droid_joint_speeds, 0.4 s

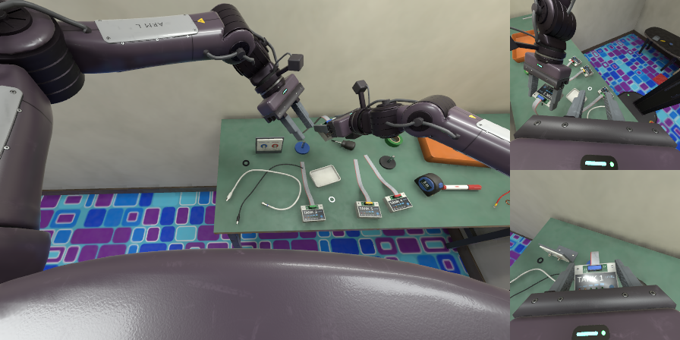R joints 62 67 -78 105 -34 -14 -96, 589 -226 997, 60 34 -72, 50 -87 0, 74. L joints 98 15 -107 78 -41 50 -133, 473 -116 1102, -40 -64 -65, -83 56 -4, 36. Torso joints 819. Base. Camera 123 -2 1513, 49 1 -87, 2 -100 0

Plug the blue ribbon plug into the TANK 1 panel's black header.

[0.09, -0.60, 0.07, -0.67, -0.19, -0.42, 0.43, 0.41, 0.00, 0.00, 0.00, 0.00, 0.00, 0.00, 0.00, 0.67, 0.000, 0.000, 0.000, 0.000]
